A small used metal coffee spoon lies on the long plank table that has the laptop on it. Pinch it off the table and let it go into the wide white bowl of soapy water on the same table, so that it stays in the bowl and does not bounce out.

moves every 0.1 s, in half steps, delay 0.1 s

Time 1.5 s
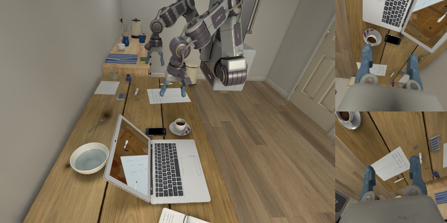C536 R488587478499600494401500513072e525517528 L511587398496600503401496488072e556508435

hold
B500502505
B501506516
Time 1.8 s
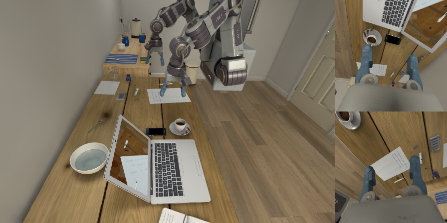C536 R488587478499600494401500512072e525517528 L511587398496600504401496488072e556508435

B502511532
B503516548
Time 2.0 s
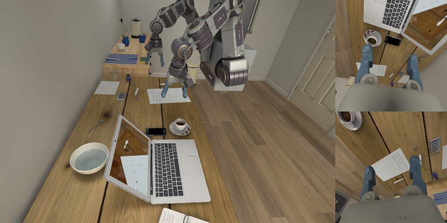C536 R488587472499600494400500508072e523517523 L514587393496600503401496484072e558508432

B504521560
B505524568
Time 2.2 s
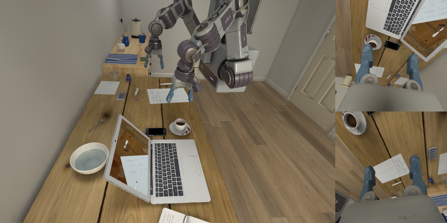C536 R488587460500600494400500500072e519517514 L521587384495600503403496475072e561508426

B505525571
B504525570
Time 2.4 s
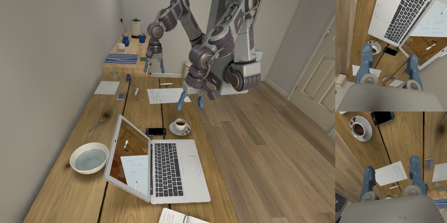C536 R490587444501600494401500489072e515517502 L531587372495600502406496465072e566508419

B503523565
B503520556
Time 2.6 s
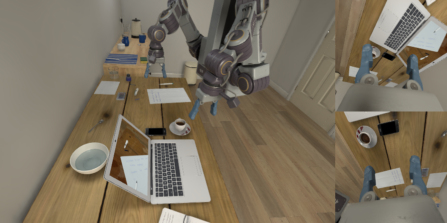C536 R494587430501600494402500479072e512517490 L541587363495600502410496456072e572508413

B503515543
B502509528
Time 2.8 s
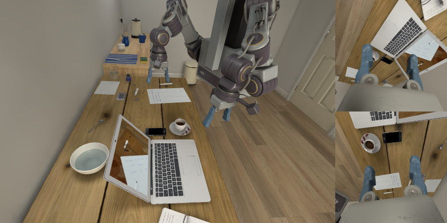C536 R497587421502600494404500473072e511517482 L549587357495600501414496450072e576508409

B501504513
B502503511
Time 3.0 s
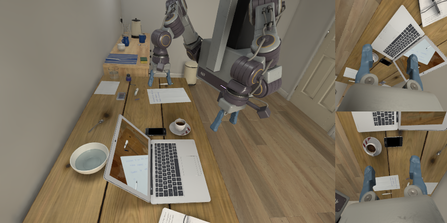C536 R498587418502600494405500470072e511517479 L552587355495600501415496448072e578508408

B504506521
B508511538
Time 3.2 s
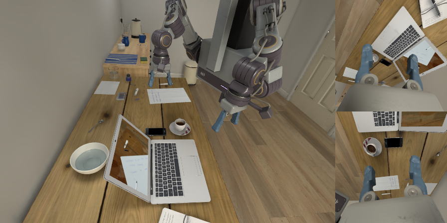C536 R498587415502600494405500468072e510517476 L554587354495600501416496446072e579508407

B511515553
B513518564
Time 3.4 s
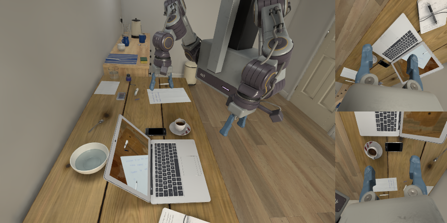C536 R501587405502600494408500461072e508517467 L561587348494600501420496440072e582508403

B513520570
B514521572
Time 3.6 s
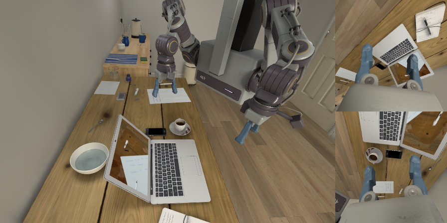C536 R506587392503600495412500452072e507517455 L572587342494600500427496432072e587508398

B514521570
B512519563
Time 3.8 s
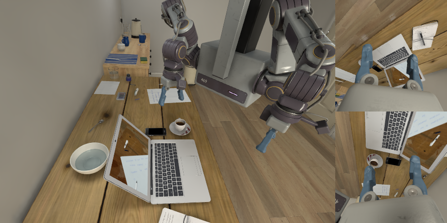C536 R513587379503600495418500443072e507517442 L584587336494600500435496424072e592508394

B510515552
B508511539
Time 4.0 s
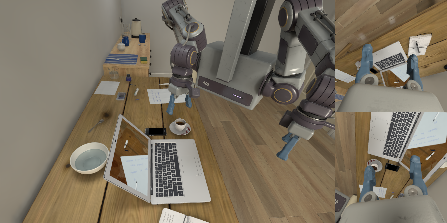C536 R520587370504600495423500436072e508517431 L593587332494600499441496419072e597508391

B505506523
hold
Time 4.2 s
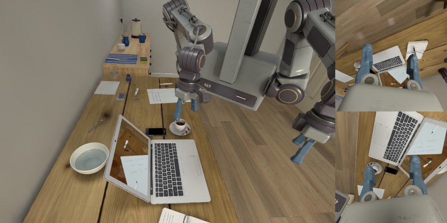C536 R523587365504600495426500433072e509517426 L598587331494600499444496417072e599508389

hold
hold
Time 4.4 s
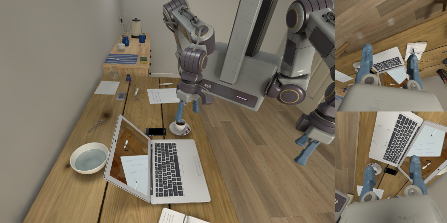C536 R523587366504600496426500433072e509517427 L598587331494600499444496417072e599508389

hold
hold
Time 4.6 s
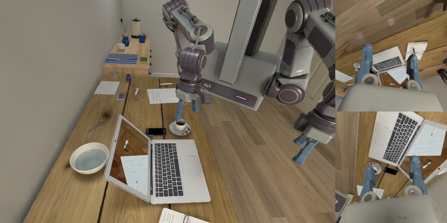C536 R523587366504600495425500433072e509517427 L598587331495600499444496417072e599508390

hold
R483500512497504501500
R462498524494508504500
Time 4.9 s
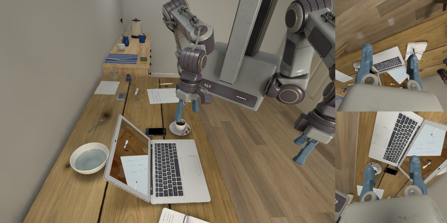C536 R522587366504600495425500433072e509517427 L598587331495600499444496417072e599508389

R431498543489516506500
R407498558484522506500
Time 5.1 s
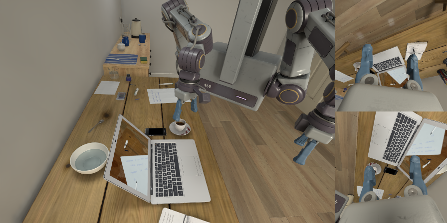C536 R519587368503600493424498435072e505517431 L598587331495600499444496417072e599508389

R388502569481526507500
R381506575479530508500
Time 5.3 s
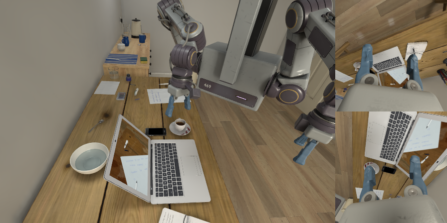C536 R511586373501599488420493441072e499516439 L598587331495600499444496417072e599508389

R378510578477532507500
R375514579475534506500
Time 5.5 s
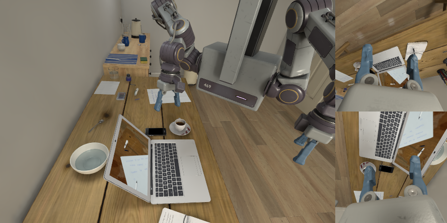C536 R501587379497598482415488448072e493517448 L598587331494600499444496417072e599508389

R375518579476536504500
R376522577476538504500e433568615
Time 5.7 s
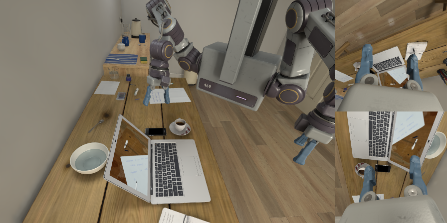C536 R491588385494597475411484458072e488520458 L598587331494600499444496417072e599508389

R376528577475538502500e429594610
R377532575476538500500e430616607
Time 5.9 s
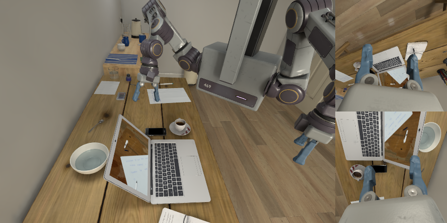C536 R481590391491595469407481469072e482527467 L598587331494600499444496417072e599508389

R376538577477538498500e446626603
R379544576477538498500e464628596
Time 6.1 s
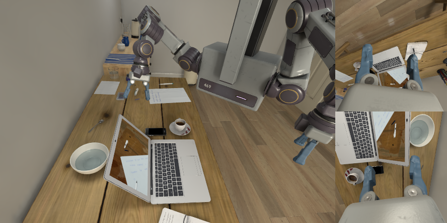C536 R471592397488592463404479480072e477537476 L598587331494600499444496417072e599508389

R381550575478536496500e480626586
R382556573478536494500e489630570
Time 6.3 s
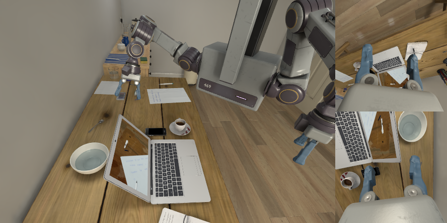C536 R461595403485590458402480491072e475548484 L598587331494600499444496417072e599508389

R384564569482536492500e495624557
R386570570482536492490
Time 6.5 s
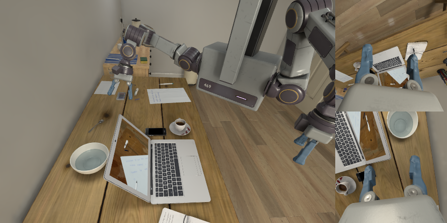C536 R451600409483587454402482502072e474559489 L598587331494600499444496417072e599508389

R388578569485534491500
R391584568485532489479
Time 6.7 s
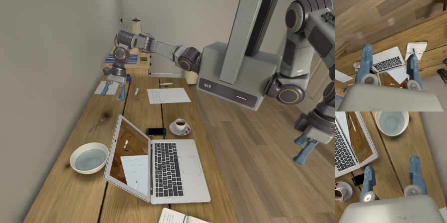C536 R442606414481585451402485512072e475566492 L598587331494600499444496417072e599508389

R396592562487532490500
R401600556488530488474
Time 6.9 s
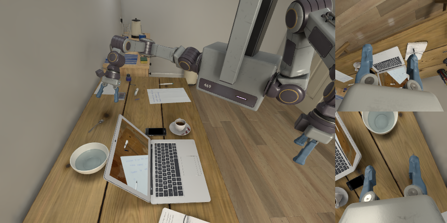C536 R433612419480584449403490521062e476570493 L598587331495600499444496417072e599508389

R409610548490528489500
R416616543492526489481
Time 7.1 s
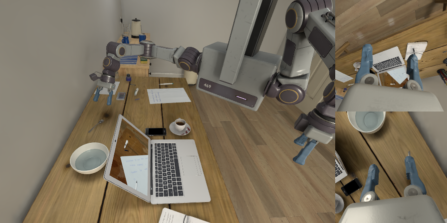C536 R426621423479583448405495529045e475571493 L598587331495600499444496417072e599508389

R427622534494520495500
R440622525496514498500
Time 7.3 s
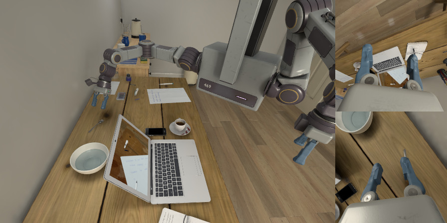C536 R419631426479582447407499536031e474568490 L598587331495600499444496417072e599508389

R456614515
R471600504
